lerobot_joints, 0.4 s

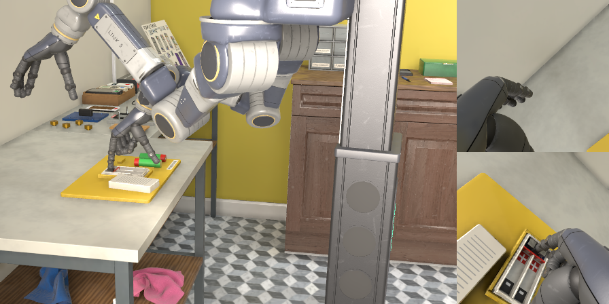R joints 56 48 -82 108 37 -85 30, 459 -178 42, -17 -3 -98, 97 17 -18, 72, tips 15 -12 123, 15 106 124, 7 44 74, -10 40 66, -21 39 59. L joints -46 65 28 81 -40 -99 3, 571 -5 238, 0 0 -100, -100 0 0, 96, tips 15 12 123, 21 -106 124, 4 -106 125, -13 -107 122, -28 -104 102. Torso joints 585. Base. Camera -172 1125 489, 27 -92 -28, -96 -29 2
{"right_j1.pos": 56.3, "right_j2.pos": 47.6, "right_j3.pos": -81.5, "right_j4.pos": 108.0, "right_j5.pos": 36.5, "right_j6.pos": -84.9, "right_j7.pos": 30.0, "right_grip.pos": 75, "right_thumb_x.pos": 14.9, "right_thumb_y.pos": -12.2, "right_thumb_z.pos": 122.9, "right_index_x.pos": 15.0, "right_index_y.pos": 105.6, "right_index_z.pos": 123.6, "right_middle_x.pos": 6.5, "right_middle_y.pos": 43.8, "right_middle_z.pos": 74.5, "right_ring_x.pos": -9.8, "right_ring_y.pos": 40.1, "right_ring_z.pos": 66.1, "right_little_x.pos": -21.5, "right_little_y.pos": 39.1, "right_little_z.pos": 59.5, "left_j1.pos": -46.2, "left_j2.pos": 64.7, "left_j3.pos": 28.4, "left_j4.pos": 80.6, "left_j5.pos": -40.4, "left_j6.pos": -98.6, "left_j7.pos": 2.8, "left_grip.pos": 100, "left_thumb_x.pos": 15.1, "left_thumb_y.pos": 12.0, "left_thumb_z.pos": 123.1, "left_index_x.pos": 21.1, "left_index_y.pos": -105.7, "left_index_z.pos": 124.2, "left_middle_x.pos": 4.0, "left_middle_y.pos": -106.2, "left_middle_z.pos": 125.3, "left_ring_x.pos": -12.5, "left_ring_y.pos": -106.9, "left_ring_z.pos": 121.5, "left_little_x.pos": -28.1, "left_little_y.pos": -104.4, "left_little_z.pos": 102.2, "t1.pos": 585.0, "forward.pos": 0.0, "left.pos": 0.0, "turn_left.pos": 0.0}

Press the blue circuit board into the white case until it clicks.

{"right_j1.pos": 57.4, "right_j2.pos": 45.1, "right_j3.pos": -84.1, "right_j4.pos": 105.4, "right_j5.pos": 34.1, "right_j6.pos": -81.4, "right_j7.pos": 28.7, "right_grip.pos": 75, "right_thumb_x.pos": 14.9, "right_thumb_y.pos": -12.3, "right_thumb_z.pos": 123.3, "right_index_x.pos": 15.2, "right_index_y.pos": 106.0, "right_index_z.pos": 123.4, "right_middle_x.pos": 6.5, "right_middle_y.pos": 43.9, "right_middle_z.pos": 74.6, "right_ring_x.pos": -10.0, "right_ring_y.pos": 39.7, "right_ring_z.pos": 66.1, "right_little_x.pos": -21.3, "right_little_y.pos": 39.0, "right_little_z.pos": 59.1, "left_j1.pos": -45.8, "left_j2.pos": 65.0, "left_j3.pos": 28.6, "left_j4.pos": 79.3, "left_j5.pos": -40.3, "left_j6.pos": -98.0, "left_j7.pos": 3.1, "left_grip.pos": 100, "left_thumb_x.pos": 15.1, "left_thumb_y.pos": 12.0, "left_thumb_z.pos": 123.1, "left_index_x.pos": 21.1, "left_index_y.pos": -105.7, "left_index_z.pos": 124.2, "left_middle_x.pos": 4.0, "left_middle_y.pos": -106.2, "left_middle_z.pos": 125.3, "left_ring_x.pos": -12.5, "left_ring_y.pos": -106.9, "left_ring_z.pos": 121.5, "left_little_x.pos": -28.1, "left_little_y.pos": -104.4, "left_little_z.pos": 102.2, "t1.pos": 584.6, "forward.pos": -0.3, "left.pos": 0.2, "turn_left.pos": 0.0}
